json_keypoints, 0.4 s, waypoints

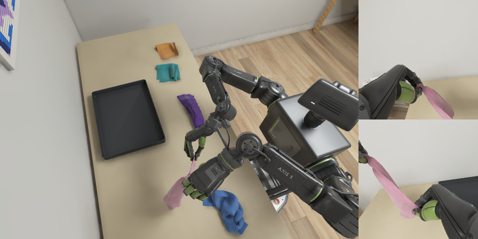R 510 -32 1023, 32 63 -71, 93 -37 8, 0, tips 14 39 125, 20 51 126, 4 49 125, -13 47 122, -27 49 110. L 583 95 1165, 40 -8 -91, -85 -42 -33, 0, tips 15 -43 122, 21 -56 125, 4 -55 124, -12 -51 121, -28 -53 110. Base. Camera 669 256 1835, -17 -49 -85, -95 32 0
{"right": {"points": [472.7, -107.1, 1108.2, 501.2, -28.0, 1022.0, 519.7, -35.3, 1023.7], "thumb": [14.0, 39.0, 125.2], "index": [20.4, 51.0, 125.8], "middle": [4.1, 49.0, 125.0], "ring": [-12.7, 47.3, 122.0], "little": [-27.4, 49.2, 109.6]}, "left": {"points": [535.5, 105.2, 1274.2, 574.8, 91.0, 1161.3, 591.7, 99.4, 1167.9], "thumb": [14.5, -43.1, 122.0], "index": [20.7, -56.1, 125.2], "middle": [3.9, -54.5, 123.9], "ring": [-12.5, -50.9, 121.5], "little": [-28.0, -53.4, 109.5]}, "base": [0.0, 0.0, 0.000]}

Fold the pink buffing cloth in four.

{"right": {"points": [484.3, -120.6, 1142.5, 499.9, -53.3, 1043.9, 519.6, -58.0, 1045.9], "thumb": [16.9, 59.7, 117.5], "index": [19.5, 38.2, 121.3], "middle": [4.8, 45.4, 123.5], "little": [-27.4, 49.9, 109.5]}, "left": {"points": [533.4, 124.3, 1264.4, 564.0, 104.4, 1149.7, 582.3, 110.2, 1155.3], "thumb": [17.1, -53.0, 118.1], "index": [20.2, -47.6, 122.1], "middle": [4.0, -52.7, 123.1], "ring": [-12.5, -51.3, 121.5]}, "base": [0.0, -0.2, 0.000]}
